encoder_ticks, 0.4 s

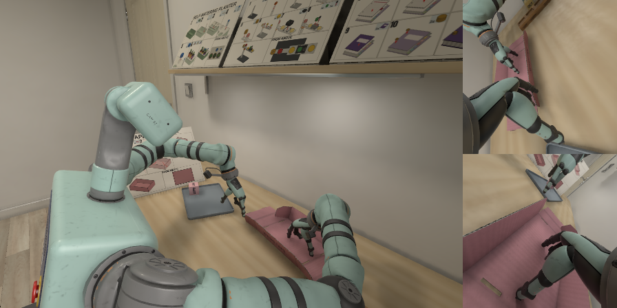R joints 80 39 -49 71 117 -83 -23, 620 -59 769, 0 0 -100, 7 100 0, 62, tips 12 -12 102, 13 89 103, 5 36 63. L joints 89 71 -64 111 118 -81 14, 514 170 829, -8 26 -96, -35 90 27, 60, tips 13 10 103, 13 -89 104, 5 -36 63. Torso joints 112. Base. Camera 74 -505 1314, 51 79 -32, 84 -55 -2
2961,2488,1491,2856,3383,1109,1786,62,12,-12,102,13,89,103,5,36,63,3059,2853,1316,3307,3385,1127,2202,60,13,10,103,13,-89,104,5,-36,63,112,0,0,2048

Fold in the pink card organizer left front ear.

2957,2479,1482,2841,3368,1112,1781,47,13,-5,104,12,74,106,5,36,63,3052,2738,1330,3099,3432,1093,2007,60,13,11,103,14,-88,104,5,-36,63,111,0,0,2048
